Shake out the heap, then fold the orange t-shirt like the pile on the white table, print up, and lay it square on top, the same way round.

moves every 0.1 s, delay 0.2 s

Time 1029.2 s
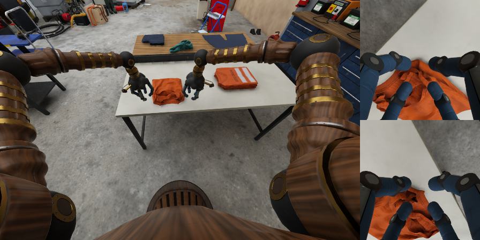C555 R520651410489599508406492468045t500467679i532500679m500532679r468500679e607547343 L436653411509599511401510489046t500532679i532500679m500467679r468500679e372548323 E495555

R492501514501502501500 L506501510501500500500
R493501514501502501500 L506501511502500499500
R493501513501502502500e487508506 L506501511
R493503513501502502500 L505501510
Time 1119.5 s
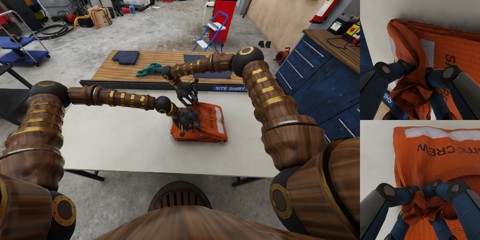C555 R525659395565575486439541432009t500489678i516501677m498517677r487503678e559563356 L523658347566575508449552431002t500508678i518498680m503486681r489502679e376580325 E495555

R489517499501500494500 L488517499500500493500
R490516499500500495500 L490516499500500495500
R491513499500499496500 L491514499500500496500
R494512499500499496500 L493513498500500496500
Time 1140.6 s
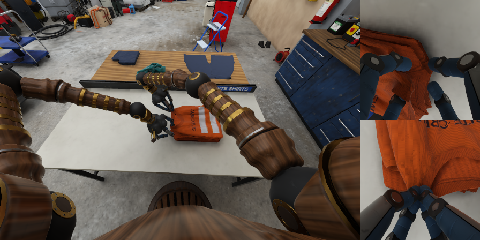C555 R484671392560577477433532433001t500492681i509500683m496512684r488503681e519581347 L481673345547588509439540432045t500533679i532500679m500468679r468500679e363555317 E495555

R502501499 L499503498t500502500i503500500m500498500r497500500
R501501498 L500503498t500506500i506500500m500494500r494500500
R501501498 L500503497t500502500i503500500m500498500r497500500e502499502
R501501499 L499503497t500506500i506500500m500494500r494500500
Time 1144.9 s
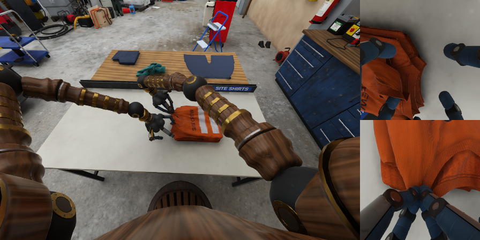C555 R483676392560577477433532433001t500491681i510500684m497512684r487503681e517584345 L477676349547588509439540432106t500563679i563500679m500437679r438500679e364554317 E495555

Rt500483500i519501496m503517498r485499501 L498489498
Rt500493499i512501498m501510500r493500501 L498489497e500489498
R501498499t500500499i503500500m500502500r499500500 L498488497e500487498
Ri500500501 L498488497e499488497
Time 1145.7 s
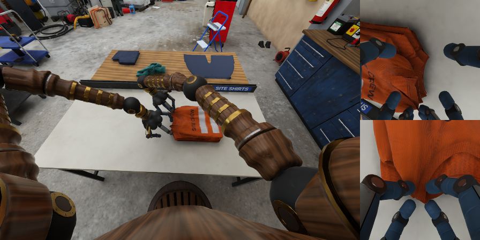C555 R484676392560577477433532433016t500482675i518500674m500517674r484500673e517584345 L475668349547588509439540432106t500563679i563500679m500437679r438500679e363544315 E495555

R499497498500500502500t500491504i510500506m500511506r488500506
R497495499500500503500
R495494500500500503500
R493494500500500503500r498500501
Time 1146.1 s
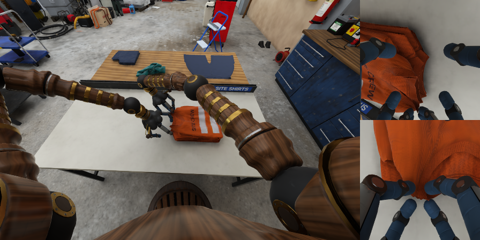C555 R483675392558578477432531433030t500475678i525500678m500524678r476500678e518583346 L475668349547588509439540432106t500563679i563500679m500437679r438500679e363545315 E495555

R492493501501500503500
R493492501501500503500
R495490501500500504500
R498489501500500505500
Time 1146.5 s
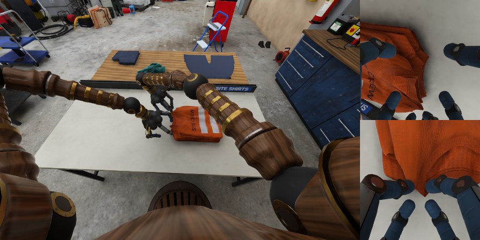C555 R479673393555581478431528433032t500474679i526500679m500525679r475500679e517581346 L475668349547588509439540432106t500563679i563500679m500437679r438500679e363545315 E495555

R499488501500500505500
R499486500500500505500
R499484500500500505500
R501484501500500504500
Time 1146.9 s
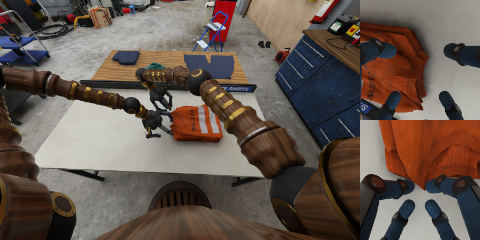C555 R477669394549584478429524433032t500474679i526500679m500525679r475500679e521578348 L475668349547588509439540432106t500563679i563500679m500437679r438500679e363545315 E495555

R501490500500500503500e500494502
hold
hold
R501499498
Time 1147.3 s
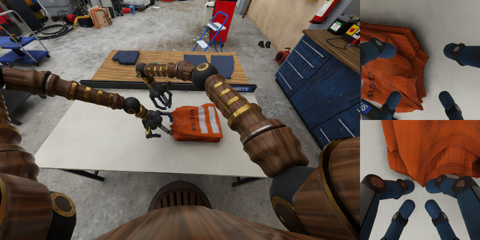C555 R476664395545586478428520433032t500474679i526500679m500525679r475500679e526573350 L475668349547588509439540432106t500563679i563500679m500437679r438500679e363544314 E495555

hold
R503498499t500497500i503500500m500503500r497500500 L501498498
R507492499501500501500t500491500i509500500m500509500r491500500 L499494496500503501500
R512485500502500503500t500486500i514500500m500514500r486500500 L495491494501505503500
R515482500502499504500t500485500i516500500m500516500r484500500 L494489492501506504500
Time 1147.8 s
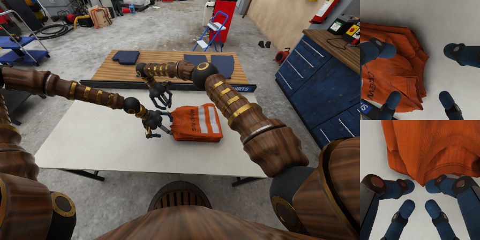C555 R477663394545587478428520433035t500472679i527500679m500527679r473500679e528572351 L475668348547588509438539432106t500563679i563500679m500437679r438500679e363543314 E495555

R517483500501499504500 L494489492500506504500
R517485500501500503500 L493489493500506504500e496495495
R517486501501500503500 L491490493501506504500e490504491
R518489501501499504500e523490503 L491490493501507503500e492502492
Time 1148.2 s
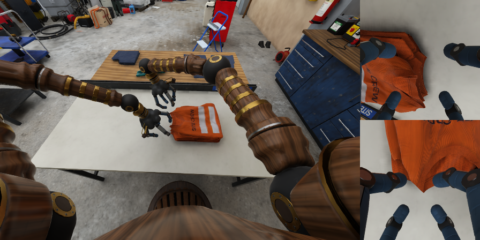C555 R483656395541589481428519433067t500456679i543500679m500543679r457500679e541566354 L471663346543590505430537438106t500563679i563500679m500437679r438500679e363536312 E495555

R520492501501499504500 L491490494500507504500e496495495
R522493501502500504500 L492490495500506504500e500492497
R524496500502500504500 L492492494500506504500e500493497
R526496501502500504500 L491492495501507504500e494501494
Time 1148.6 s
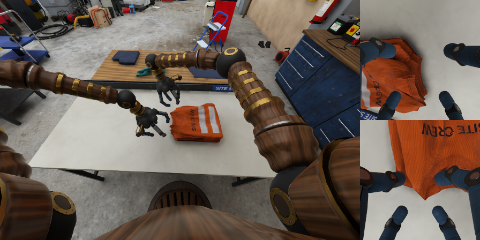C555 R491652396536592484428516433069t500456679i544500679m500544679r456500679e555560356 L467659343538593502422533446106t500563679i563500679m500437679r438500679e361534309 E495555

R527496502501500505500 L490492495502509504500e489509492
R528497501501499505500 L489492495503510504500e492504493
R530497501502499504500 L488492496503510505500
R531497501502500504500 L488492495502509505500
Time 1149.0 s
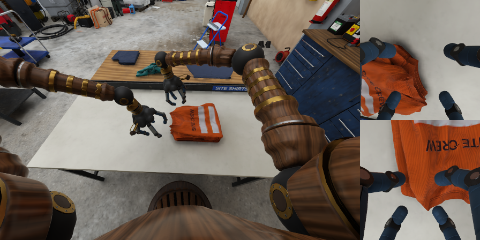C555 R499651397531594486427514433069t500456679i544500679m500544679r456500679e566558355 L462656342533594500416530455106t500563679i563500679m500437679r438500679e358534306 E495555

R532497501502500505500 L489492495502509505500
R532498501502500505500e534498493 L488492496502510505500e494500494
R532498502502500505500e532497492 L487493496503510504500e491510492
R531498501501499504500e531499491 L486494496503509504500e492506492
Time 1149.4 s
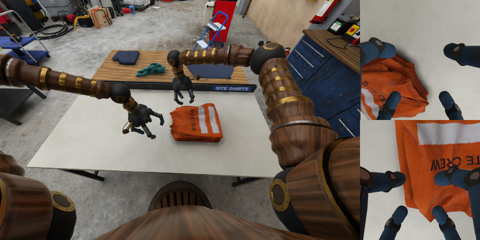C555 R512650398524596490427511432069t500456679i544500679m500544679r456500679e583557353 L456653340527596500408525469106t500563679i563500679m500437679r438500679e357530303 E495555

R530498501502499504500e530500490 L486493496502509504500
R529499501502500505500e530502489 L486493496502510505500
R528499500502500505500e529503488 L486494496502510505500e494502494
R527500500501500504500e526503489 L485494497503509505500e489511491
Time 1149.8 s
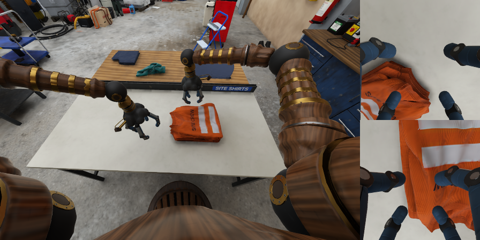C555 R527650399517598494427508432069t500456679i544500679m500544679r456500679e602555347 L449649339520598500403520486106t500563679i563500679m500437679r438500679e353528298 E495555

R525500500501500504500e523503489 L485495497502508504500e492506492
R524501500502500503500 L490497498501505502500e498501497
R524502500502500503500 L497499498500502501500e501501501
R524503500501500504500
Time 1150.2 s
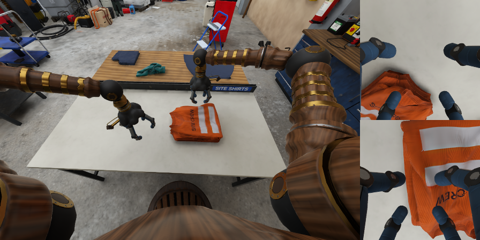C555 R538650400510599496427505432069t500456679i544500679m500544679r456500679e614555341 L442647338514599501401514500106t500563679i563500679m500437679r438500679e349530294 E495555

R524504500501500504500
R524505500502500504500
R523506499502500503500
R522506499501500503500e515506489
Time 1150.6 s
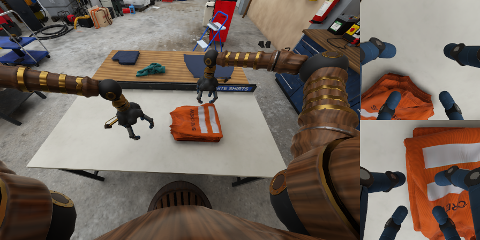C555 R548652400505600498427502432069t500456679i544500679m500544679r456500679e624558335 L442647338514599501401514501106t500563679i563500679m500437679r438500679e349530294 E495555

R520505499501500503500e514505489 Le501503502
R512503500501500502500e509505493
hold
hold
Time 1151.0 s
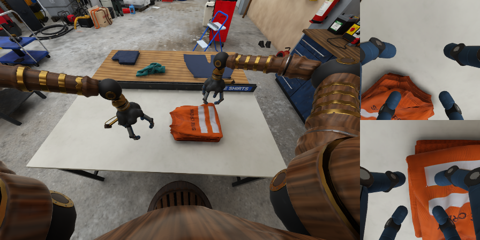C555 R557654401500600500427500432069t500456679i544500679m500544679r456500679e630559330 L442647338514599501401514501106t500563679i563500679m500437679r438500679e349530294 E495555

hold
hold
L500499499
L499499499
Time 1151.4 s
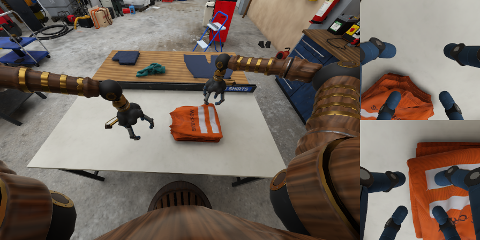C555 R557655401500600500427500432069t500456679i544500679m500544679r456500679e630560329 L442648338514599501401514501106t500563679i563500679m500437679r438500679e349530295 E495555

R499499498
hold
R499499499
hold
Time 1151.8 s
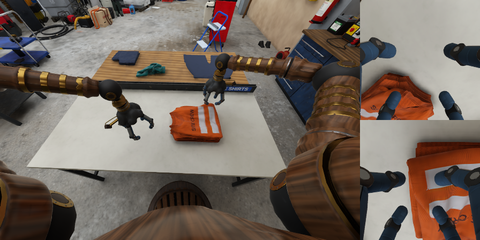C555 R557655400500600500427500432069t500456679i544500679m500544679r456500679e630560330 L441648338514599501401514501106t500563679i563500679m500437679r438500679e349530294 E495555

hold
R493499501500498500500t500494500i506500500m500506500r494500500 L500499499
R486499502500497500500t500488500i512500500m500512500r488500500
R484499502500496500500t500484500i516500500m500516500r484500500
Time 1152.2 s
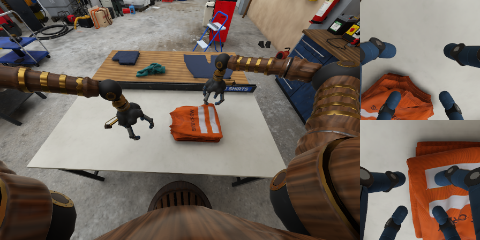C555 R556655401500600500427500432070t500455679i545500679m500545679r456500679e630560330 L441648338514599501401514501106t500563679i563500679m500437679r438500679e349530294 E495555

R485500503501496500500t500483500i518500500m500518500r482500500
R486500503501497500500t500486500i515500500m500515500r485500500
R486500502500497500500t500492500e487500509
R487500502500496500500
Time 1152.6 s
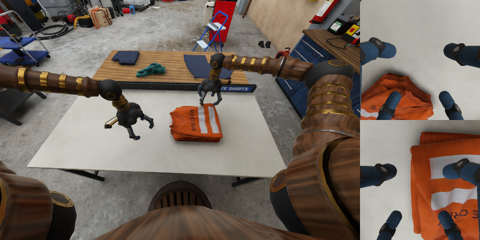C555 R549655403500600500431500427112t500434679i565500679m500565679r435500679e625562334 L441648338514599501401514501106t500563679i563500679m500437679r438500679e349530294 E495555

R488501502500496500500
R489501501500496500500
R490501501500496500500
R491501502500497500500
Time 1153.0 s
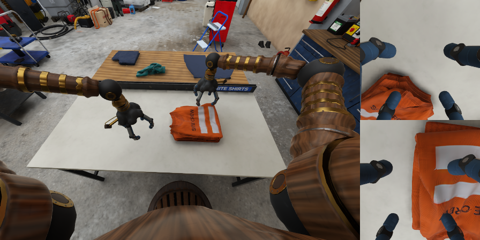C555 R544656404500600500436500423119t500431679i570500679m500570679r431500679e621562337 L441647338514599501401514501106t500563679i563500679m500437679r438500679e349530294 E495555

R492501502501497501500
R493501501501496501500
R494502500500496500500
R494502501500497500500
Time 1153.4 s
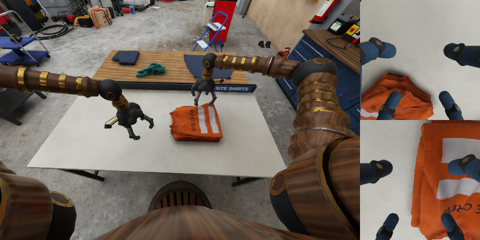C555 R540657405500600500440500420119t500431679i570500679m500570679r431500679e618563339 L441647338514599501401514501106t500563679i563500679m500437679r438500679e349530294 E495555

R495502501500496500500
R497502501500496500500
R498503500500497500500
R499505499
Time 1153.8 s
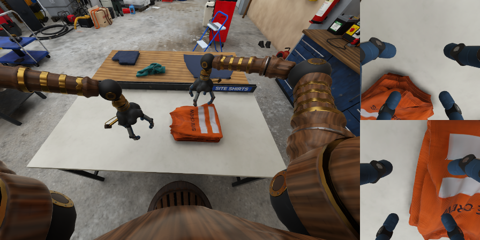C555 R538658406500600500444500417119t500431679i570500679m500570679r431500679e616564340 L441647338514599501401514501106t500563679i563500679m500437679r438500679e349530294 E495555

R499507499e496503502
R499510500
R500512500
R500512500
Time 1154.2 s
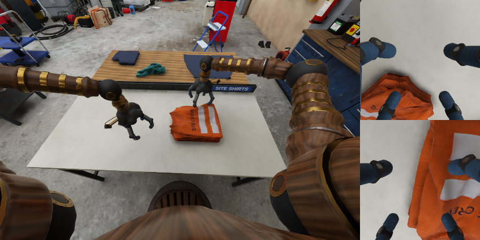C555 R537662406500600500446500416119t500431679i570500679m500570679r431500679e615565341 L441647338514599501401514501106t500563679i563500679m500437679r438500679e349530294 E495555

R500511500
R499510500
R499509500
R500507501
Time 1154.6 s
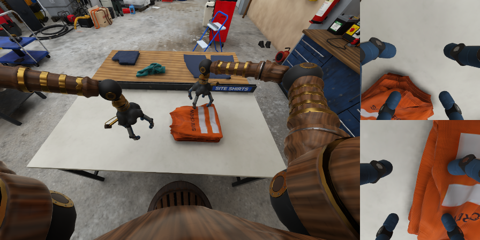C555 R537667407500600500446500416119t500431679i570500679m500570679r431500679e614569341 L441647338514599501401514501106t500563679i563500679m500437679r438500679e349530294 E495555

R500507502
R500507502
R500506502e494503503
R500506502
